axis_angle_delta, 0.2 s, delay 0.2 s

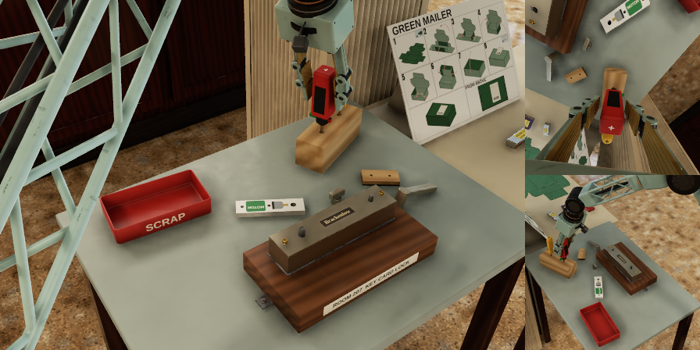R 900 632 173, 29 14 -95, -41 91 1, 64. Base. Camera 241 -161 778, 42 66 -63, 84 -54 0

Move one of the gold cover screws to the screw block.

position: -0.1 -0.6 9.1; rotation: -0.14 0.64 -0.75 5.4
base: 0.0 0.0 0.0
